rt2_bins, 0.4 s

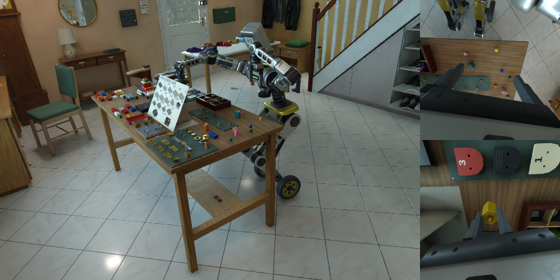R 575 -278 899, 1 0 -100, -92 -38 -1, 29. L 240 240 1052, 0 0 -100, 0 100 0, 110. Base. Camera 1158 1874 1609, -30 -84 -45, -92 37 -8

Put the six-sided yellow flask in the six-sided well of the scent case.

0 54 130 139 128 128 157 254 128 128 128 128 128 128 0 128 128 128
